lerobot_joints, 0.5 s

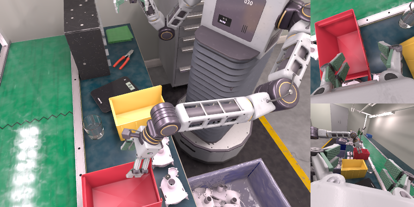R joints 3 25 42 140 -86 83 -18, 435 -314 403, 69 71 -14, 71 -70 -6, 112. L joints 71 16 -57 55 -121 70 0, 831 92 154, 44 -26 -86, -51 -86 0, 90. Torso joints 286. Camera 1002 381 860, -45 -44 -77, -70 72 -1
{"right_j1.pos": 2.7, "right_j2.pos": 24.5, "right_j3.pos": 42.3, "right_j4.pos": 139.9, "right_j5.pos": -86.1, "right_j6.pos": 83.2, "right_j7.pos": -18.1, "right_grip.pos": 100, "left_j1.pos": 70.6, "left_j2.pos": 16.4, "left_j3.pos": -57.0, "left_j4.pos": 55.3, "left_j5.pos": -121.4, "left_j6.pos": 69.6, "left_j7.pos": 0.1, "left_grip.pos": 80, "t1.pos": 285.9}

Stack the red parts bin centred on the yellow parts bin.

{"right_j1.pos": 2.7, "right_j2.pos": 24.5, "right_j3.pos": 42.3, "right_j4.pos": 140.0, "right_j5.pos": -86.1, "right_j6.pos": 83.2, "right_j7.pos": -18.1, "right_grip.pos": 100, "left_j1.pos": 68.3, "left_j2.pos": 10.9, "left_j3.pos": -57.4, "left_j4.pos": 45.0, "left_j5.pos": -122.1, "left_j6.pos": 57.5, "left_j7.pos": -4.4, "left_grip.pos": 16, "t1.pos": 285.8}
